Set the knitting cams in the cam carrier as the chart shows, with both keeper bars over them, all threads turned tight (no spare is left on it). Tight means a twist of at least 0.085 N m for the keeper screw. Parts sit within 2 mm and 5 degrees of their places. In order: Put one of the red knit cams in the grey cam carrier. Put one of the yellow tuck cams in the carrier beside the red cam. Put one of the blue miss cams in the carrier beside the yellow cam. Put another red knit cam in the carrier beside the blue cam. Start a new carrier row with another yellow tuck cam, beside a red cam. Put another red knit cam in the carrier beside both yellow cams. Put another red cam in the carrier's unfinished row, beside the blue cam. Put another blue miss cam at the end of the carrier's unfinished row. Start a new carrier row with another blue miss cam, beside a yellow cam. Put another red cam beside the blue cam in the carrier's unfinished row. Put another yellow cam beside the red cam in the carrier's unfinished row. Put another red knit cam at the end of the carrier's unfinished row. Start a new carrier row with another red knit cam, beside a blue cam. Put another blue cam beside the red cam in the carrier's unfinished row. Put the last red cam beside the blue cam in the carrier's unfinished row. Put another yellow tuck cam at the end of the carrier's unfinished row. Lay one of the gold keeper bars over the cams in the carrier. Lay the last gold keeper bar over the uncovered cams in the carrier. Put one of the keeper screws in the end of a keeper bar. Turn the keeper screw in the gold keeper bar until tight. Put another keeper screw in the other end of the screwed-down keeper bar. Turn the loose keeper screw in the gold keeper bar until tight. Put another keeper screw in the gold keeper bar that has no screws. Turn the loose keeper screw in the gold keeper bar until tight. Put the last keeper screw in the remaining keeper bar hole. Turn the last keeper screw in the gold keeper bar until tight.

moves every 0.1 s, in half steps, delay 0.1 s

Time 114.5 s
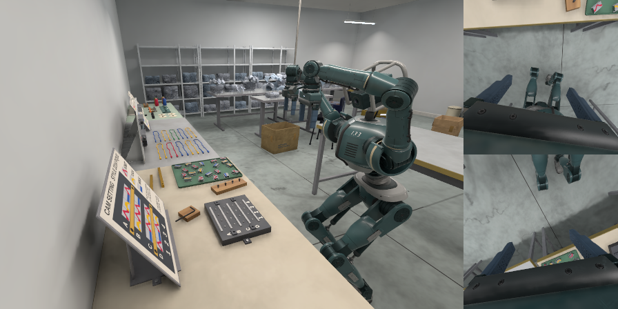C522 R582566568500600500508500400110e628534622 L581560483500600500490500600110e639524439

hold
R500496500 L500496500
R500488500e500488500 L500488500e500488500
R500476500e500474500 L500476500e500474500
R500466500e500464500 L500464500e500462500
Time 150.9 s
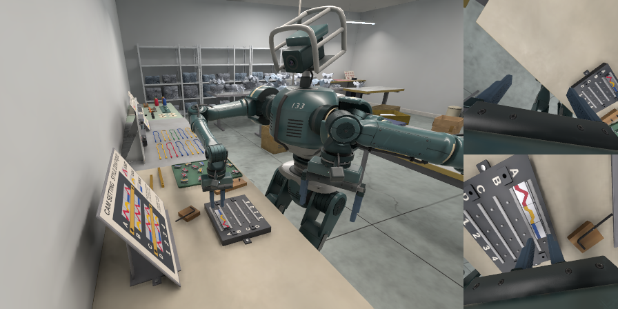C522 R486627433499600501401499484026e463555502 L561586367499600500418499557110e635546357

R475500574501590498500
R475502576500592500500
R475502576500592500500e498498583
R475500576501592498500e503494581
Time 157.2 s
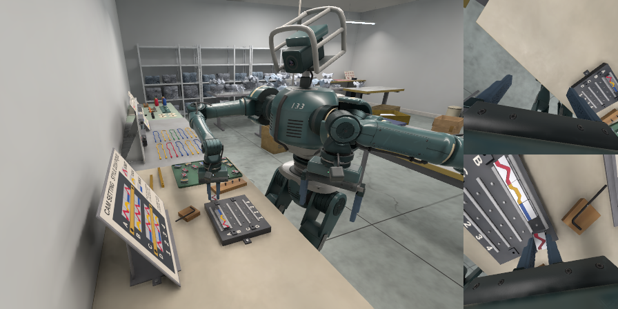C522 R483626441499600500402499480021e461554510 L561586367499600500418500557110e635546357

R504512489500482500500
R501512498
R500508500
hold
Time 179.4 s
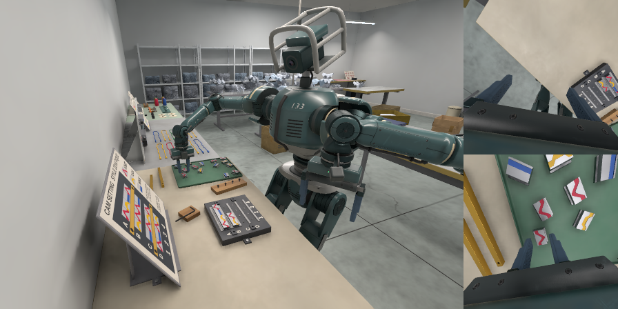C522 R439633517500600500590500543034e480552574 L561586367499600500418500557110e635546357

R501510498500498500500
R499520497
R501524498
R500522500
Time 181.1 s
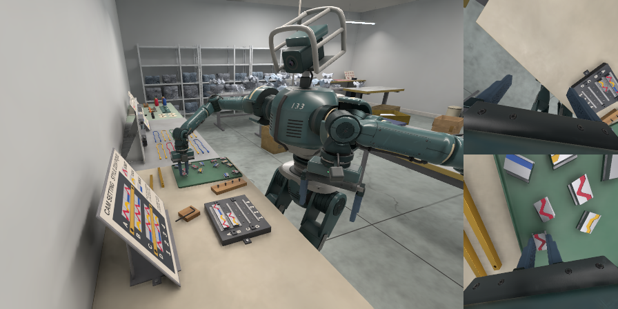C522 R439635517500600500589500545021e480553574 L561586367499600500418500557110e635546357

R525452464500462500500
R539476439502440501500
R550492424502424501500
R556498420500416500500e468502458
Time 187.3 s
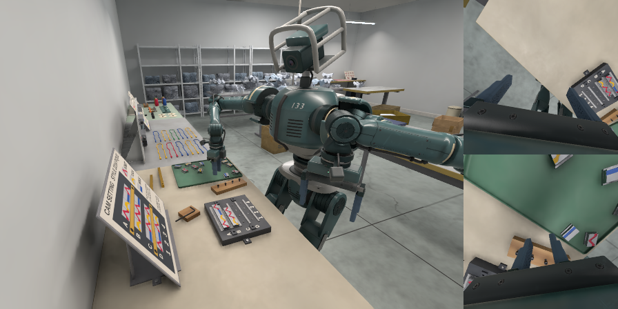C522 R482627507500600500553500585034e485552579 L561586367499600500418499557110e635546357

R488500593503586499500
R489500591503588499500
R491502592500588500500e592474552
R494500593500586500500e597482543
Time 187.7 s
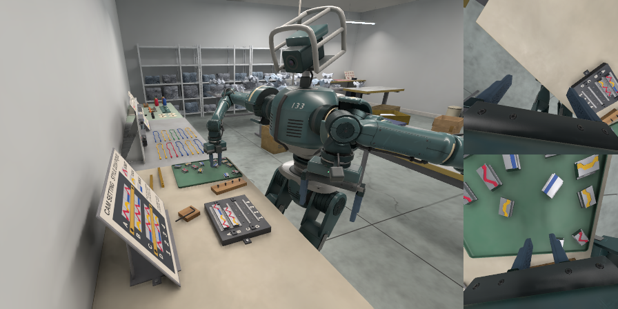C522 R480627525500600500591499542034e499547590 L561586367499600500418499557110e635546357

R497500592500586500500
R498508582502576501500
R500518563502558501500
R501526540500536500500
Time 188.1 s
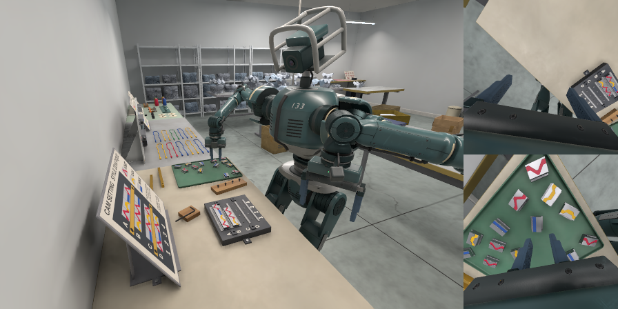C522 R479629543500600500599500483034e519543598 L561586367499600500418499557110e635546357

R501526517500516500500
R501520504
hold
hold
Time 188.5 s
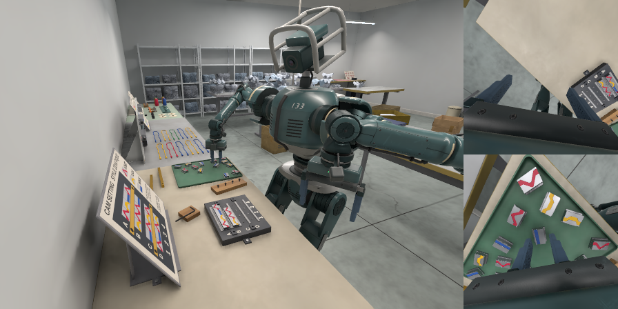C522 R480634547500600500596500472034e521542598 L561586367499600500418500557110e635546357

hold
R497510501500504500500
R495520503500508500500
R497524501501506498500
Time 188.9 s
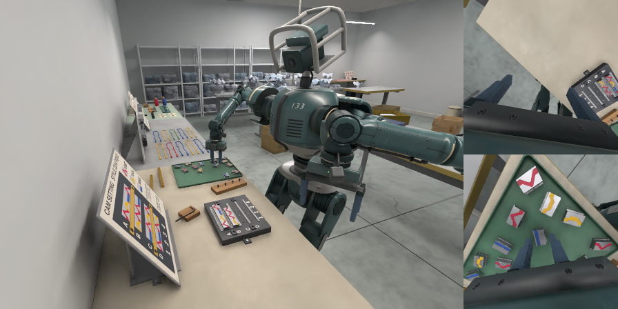C522 R479635547500600500595500470034e520542598 L561586367499600500418500557110e635546357

R500522500500504500500
R500514500
R500504500500500500500
hold
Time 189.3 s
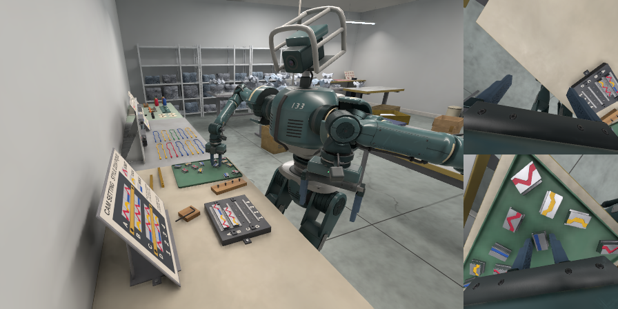C522 R479639547500600500595500467034e517543597 L561586367499600500418500557110e635546357

R500500500500500500478
hold
hold
hold
hold
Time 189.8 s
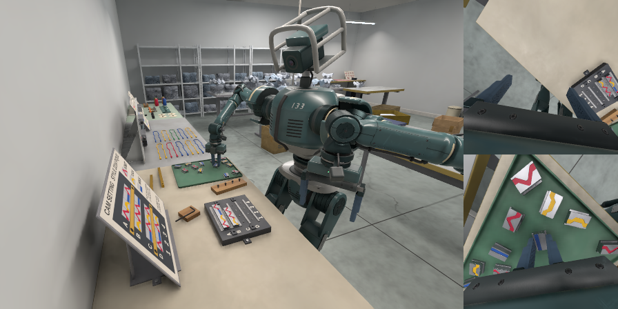C522 R479639547500600500595500467022e517543597 L561586367499600500418500557110e635546357

hold
R500488500
R498472499500498500500e520504504
R497452495500494500500
R501440485500484500500
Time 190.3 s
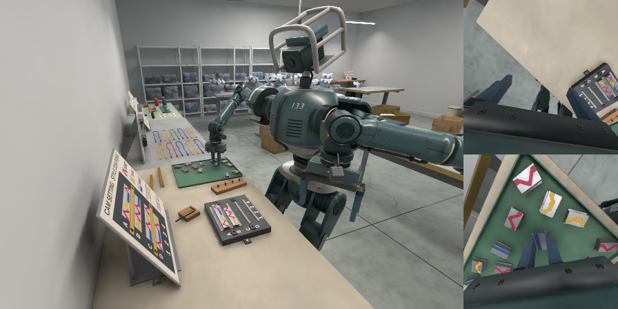C522 R479635547500600500595500468021e521543598 L561586367499600500418500557110e635546357

R500456462500462500500
R497478438500438500500
R499494422500422500500
R501498414500414500500
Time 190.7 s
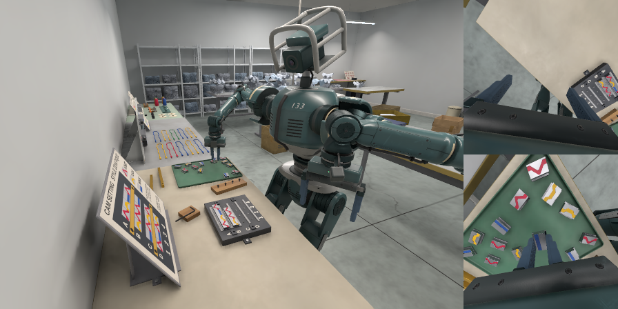C522 R479627539500600500600500495021e517543597 L562586367499600500418500557110e635546357

R504500411500410500500
R506500413500410500500
R508500412498410499500
R511500411498410499500
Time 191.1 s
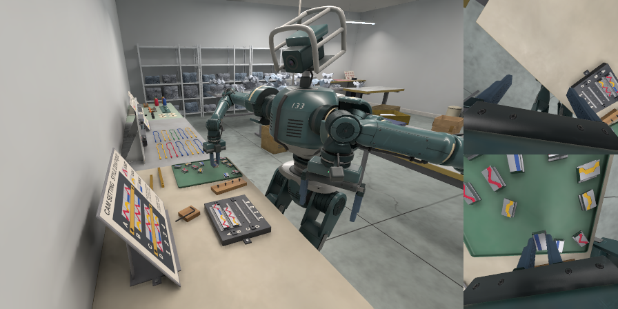C522 R479627520500600501581499558021e498548589 L561586367499600500418500557110e635546357

R512500413500410500500e417522432
R512500413499410502500e421516421
R512498413497410501500
R516500415498412499500
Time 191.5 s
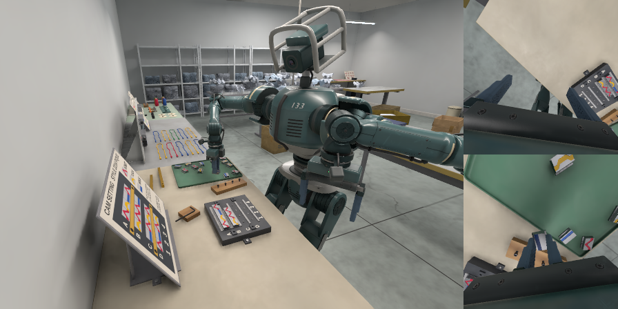C522 R482627501500600500525500597021e480553574 L561586367499600500418500557110e635546357

R516498413500412500500
R518500413500410500500
R518500413500410500500
R516498415497410501500e468500401
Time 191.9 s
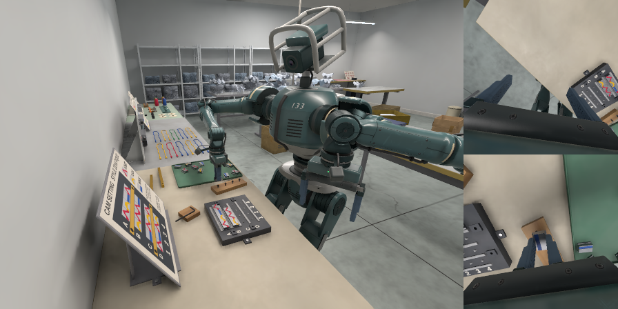C522 R485627482500600501459499591021e467557553 L561586367499600500418500557110e635546357

R516498415497410501500e474492401
R518500413498410499500
R516500413500410500500
R514498414499410502500
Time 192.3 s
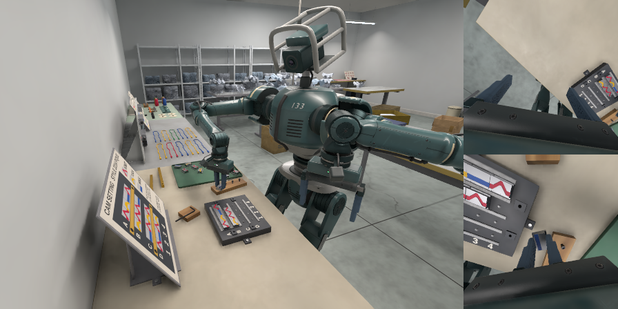C522 R489627463500600501411500545021e461556531 L561586367500600500418500557110e635546357

R513498416497412501500
R513500422498418499500
R509504442498440499500
R506508464500462500500
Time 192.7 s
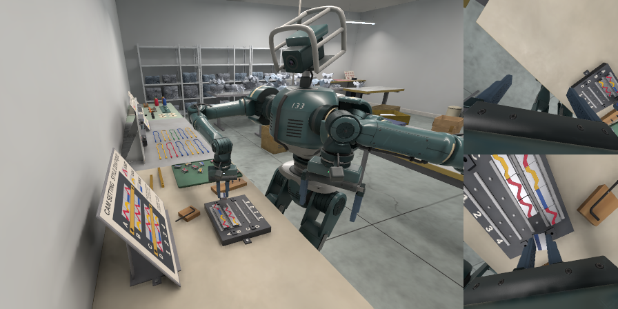C522 R492627445499600501402499481021e461556511 L561586367499600500418500557110e635546357

R503512484500482500500
R501512496
R500508500
hold
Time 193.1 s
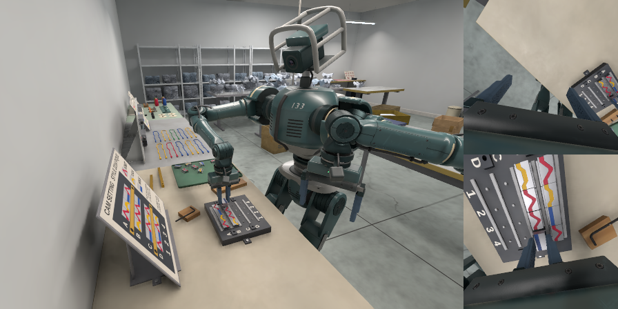C522 R493629440499600501407500464021e463557506 L561586367499600500418500557110e635546357

R500500500500498500500
hold
hold
R499504502
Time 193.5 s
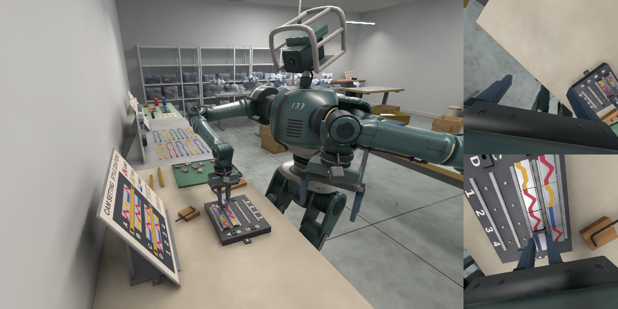C522 R493629440499600501407500463021e463558506 L561586367499600500418500557110e635546357

R500508500
R500514500
R501516498
R501514498
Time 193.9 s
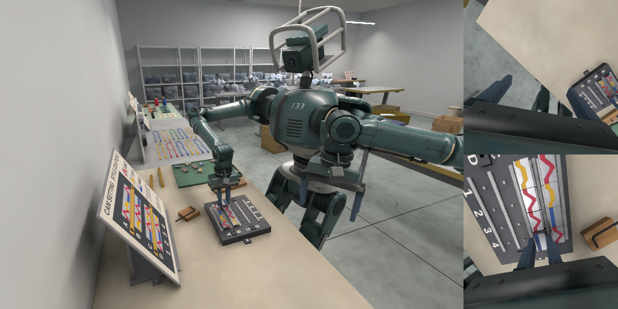C522 R493631440500600501407500463021e463559506 L561586367499600500418500557110e635546357

R500510500
R500508500
R500506500
R500504500
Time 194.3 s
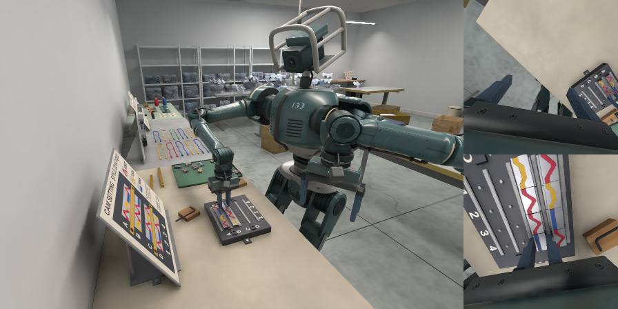C522 R493634440499600501407500463021e463560506 L561586367499600500418500557110e635546357

hold
hold
R500500500
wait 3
R500502500500500500510
R500502500500500500505
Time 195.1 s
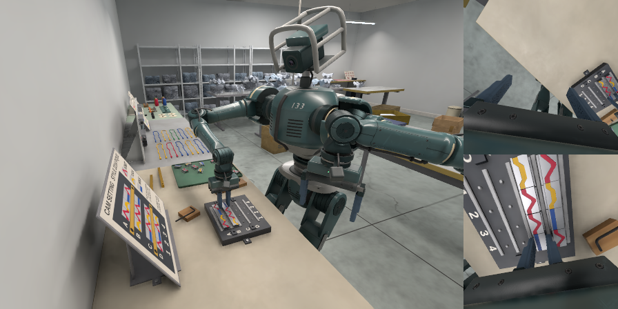C522 R493634440499600501407500463021e463560506 L561586367499600500418500557110e635546357

R500502500
hold
R500498500
R500488500
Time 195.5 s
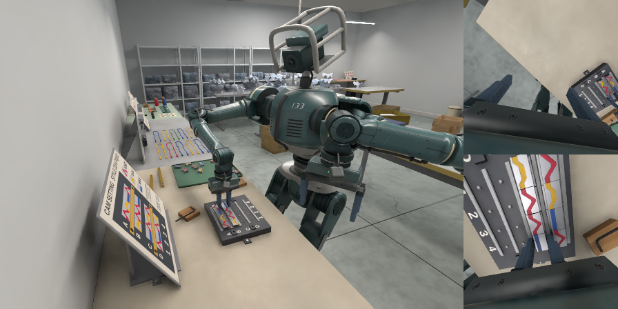C522 R493634440499600501407500463026e463560506 L561586367499600500418500557110e635546357

R499476504
R497468509
R491470527
R481484557
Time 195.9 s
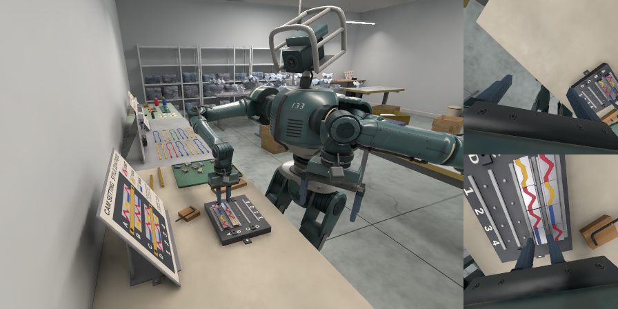C522 R493629442499600501407500463026e462558507 L561586367499600500418500557110e635546357

R473496588500500500508
R465500611
R462500620500498500500
R462502622
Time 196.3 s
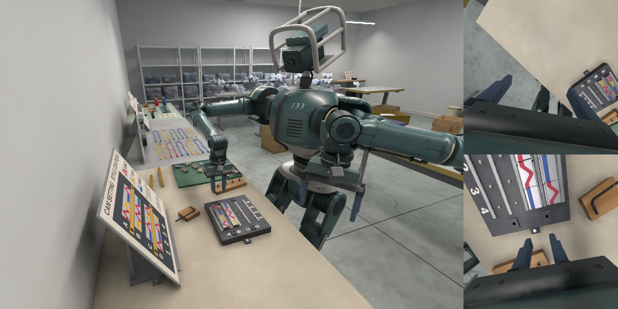C522 R486627462499600500407500463034e461555526 L561586367499600500418499557110e635546357

R462500622e536482638
R462500622e550478635
R462500622500498500500e567482630
R461500624
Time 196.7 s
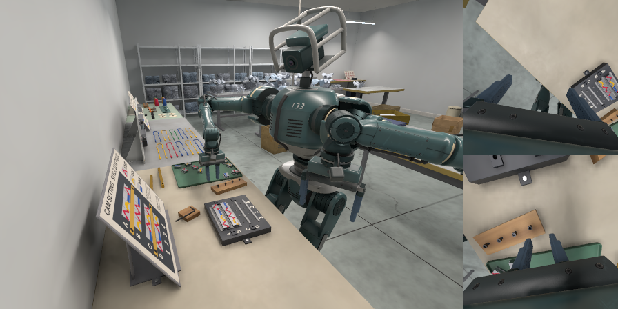C522 R478627488500600500407500462034e468552557 L561586367499600500418499557110e635546357

R461502624
R461502624502498501500
R461500624
R461500624
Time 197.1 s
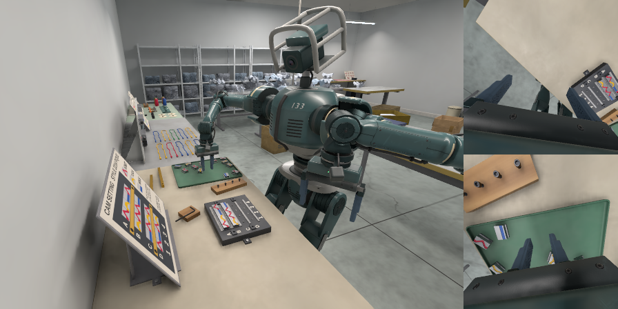C522 R469628515500600499408500461034e488550582 L561586367499600500418499557110e635546357

R462500622
R462500622502498501500e578496537
R465504611e563500525
R473516588e538500513
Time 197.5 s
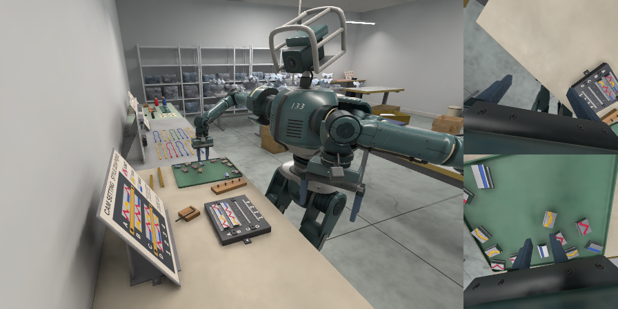C522 R461628542500600499408500460034e507548594 L561586367499600500418499557110e635546357

R480524559e514500503
R491526528
R497520508
R500512500
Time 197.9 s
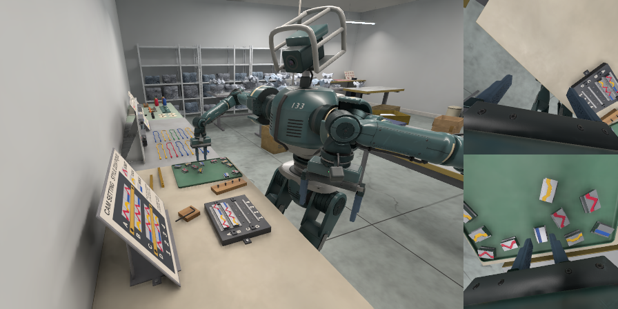C522 R458632553500600499408500460034e512548596 L561586367499600500418500557110e635546357

hold
hold
R499510497
R499520497
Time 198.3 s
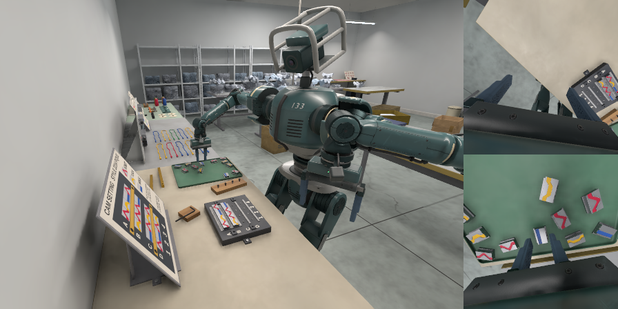C522 R458634552500600500408500460034e511548595 L561586367499600500418500557110e635546357

R498524499
R500522500
R501512498
hold
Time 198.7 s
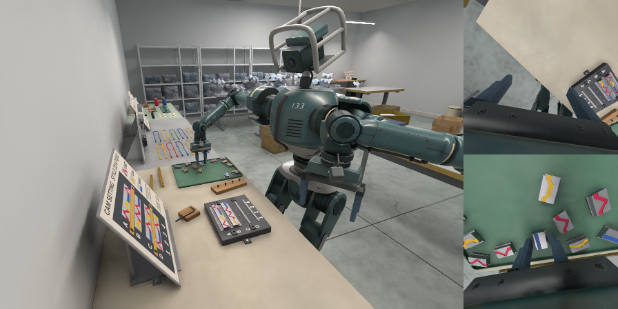C522 R457638552500600500408500460034e509548595 L561586367499600500418500557110e635546357

R500500500
R500500500500500500478
hold
hold
hold
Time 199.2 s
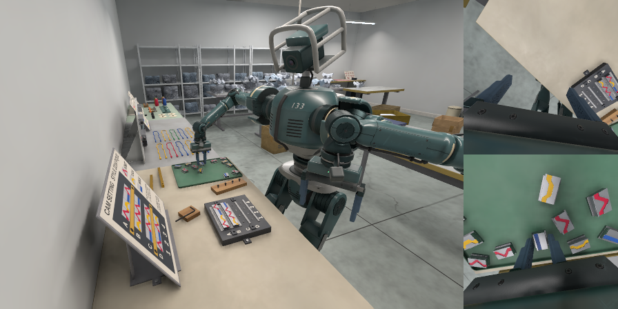C522 R457638552500600500408500460025e509548594 L561586367499600500418500557110e635546357

hold
hold
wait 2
R500488500
R500474500
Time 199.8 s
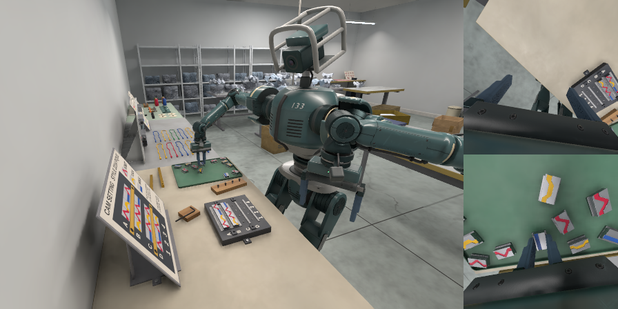C522 R457638552500600500408500460021e509548594 L561586367499600500418500557110e635546357

R503452492
R509438480
R521452448
R532476416500502500500e474506489
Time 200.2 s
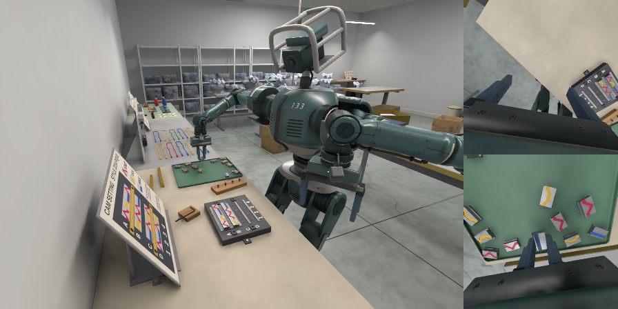C522 R459628549500600500408500460021e512548596 L561586367499600500418500557110e635546357

R542492394e451508477
R547498383e430506468
R549500379
R549500379
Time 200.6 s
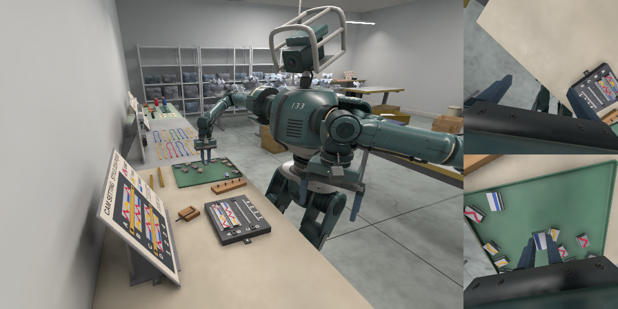C522 R468626525499600500408500461021e502549591 L561586367499600500418500557110e635546357

R549500379498502499500
R549500379e397504405
R550500380
R549498379
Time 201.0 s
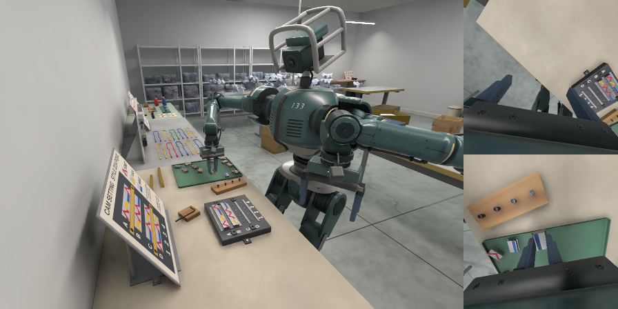C522 R479626499499600500408499461021e480550574 L561586367499600500418500557110e635546357

R549500379501502498500
R549500379
R549498379
R550498380e476514355
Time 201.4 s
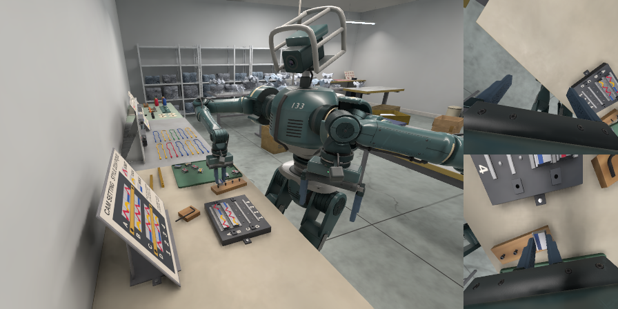C522 R489626473499600501407500462021e463553544 L561586367500600500418500557110e635546357

R549498379e491508356
R549500379498502499500e506510361
R549500379
R549498379
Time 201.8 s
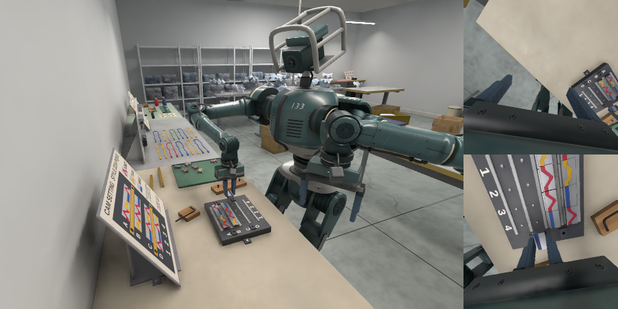C522 R500626447499600501407500463021e461556512 L561586367500600500418500557110e635546357

R545498382
R542500392
R532504418
R519508449
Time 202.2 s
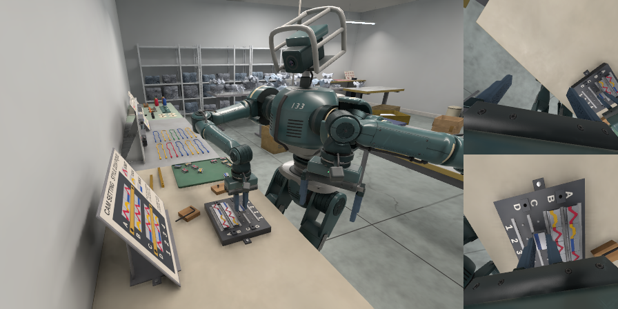C522 R510626422499600501407500463021e470559487 L561586367499600500418500557110e635546357

R506510477
R500512494
R498510499
hold
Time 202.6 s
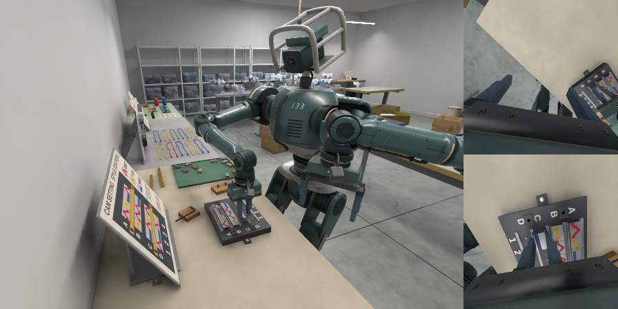C522 R512628418499600500407499463021e474561481 L561586367499600500418500557110e635546357

hold
hold
R497504501
R497510501
R499514502
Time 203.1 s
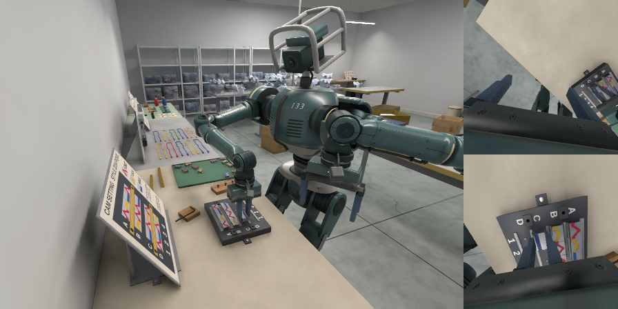C522 R511629418499600500407499463021e474561481 L561586367499600500418500557110e635546357

R500514500
R501512498
R501510498
R500508500
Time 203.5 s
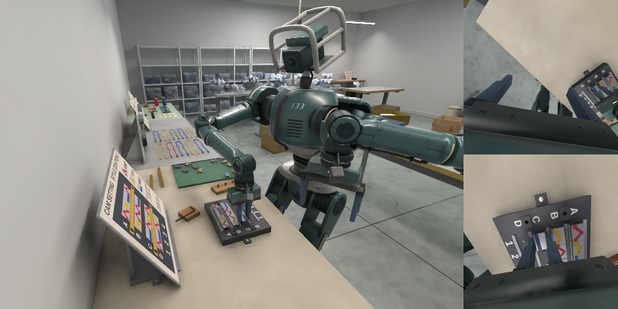C522 R511632418499600500407499463021e474563481 L561586367499600500418500557110e635546357

R500506500
R500504500
hold
hold
R500502500500502500510
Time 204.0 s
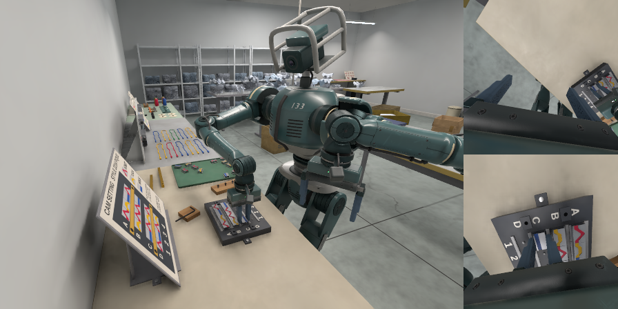C522 R511633418499600500407499463021e474563481 L561586367499600500418500557110e635546357

R500502500500502500505
R500500500500500500500
hold
R500494500
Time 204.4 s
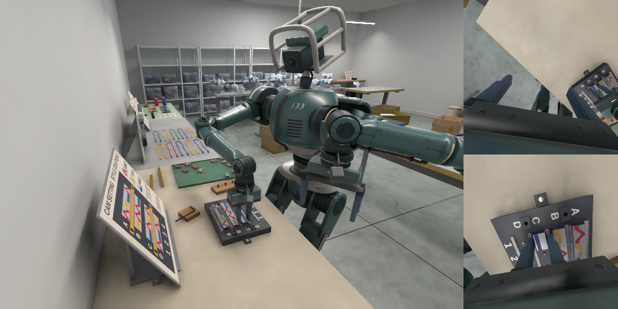C522 R511634418499600500407499464026e474563481 L561586367499600500418500557110e635546357

R499484502
R498476506
R494472511
R479476531500496500500
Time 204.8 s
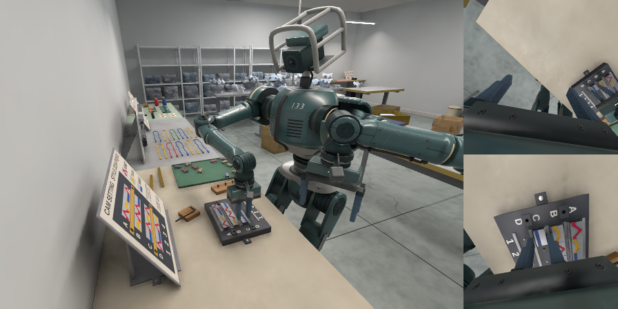C522 R511629419499600500407499464026e473561482 L561586367499600500418500557110e635546357

R458488562500494500500
R441498588500492500508
R432500602500490500500
R429500607500490500500
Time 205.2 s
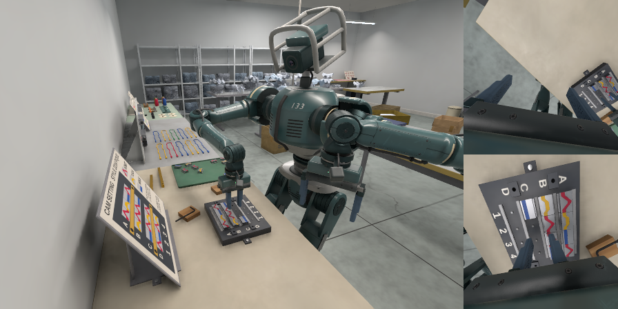C522 R501627433499600500409499459034e466559494 L561586367499600500418499557110e635546357

R428502609502490501500
R427502611502490501500e487476628
R427500611500490500500
R427500611500490500500
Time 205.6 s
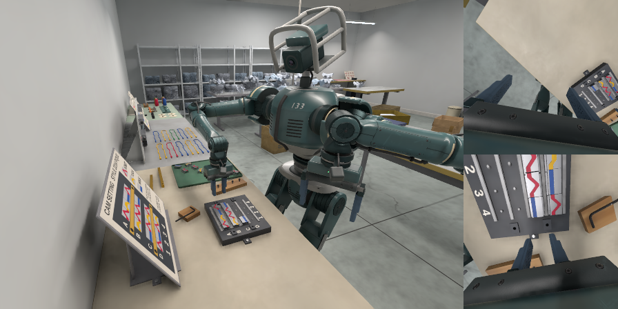C522 R485627457499600500412499452034e460555522 L561586367499600500418499557110e635546357

R428502609503490499500
R428500609502492501500
R428500609502492501500
R427500611502490501500
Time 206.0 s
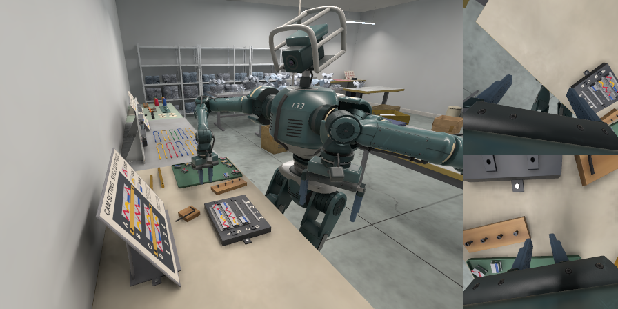C522 R470627481499600500416499446034e465552550 L561586367499600500418499557110e635546357

R427500611500490500500
R428500609500490500500
R428500609502490501500
R426500608502490501500
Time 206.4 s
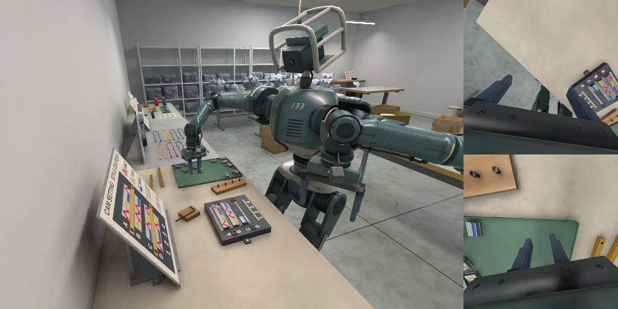C522 R452627508500600499420500439034e480550574 L561586367499600500418499557110e635546357

R428500609502490501500
R437506595502490501500
R453518573500492500500
R470526547
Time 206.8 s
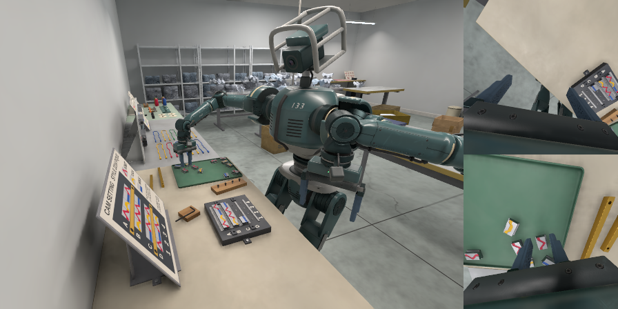C522 R440628527500600500424500435034e486550580 L561586367499600500418499557110e635546357

R486526523
R496520505
hold
hold
